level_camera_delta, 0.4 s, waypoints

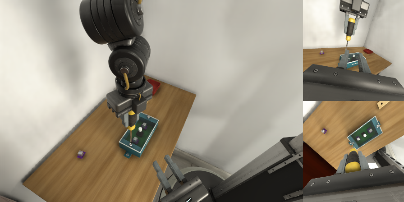R -25 385 278, 0 100 0, 74 0 67, 29. L 72 432 169, -49 0 87, 87 0 49, 28. Camera 1326, 7 73 68, 100 -10 0

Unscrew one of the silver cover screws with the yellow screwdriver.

R503500500500607500471 L500500500
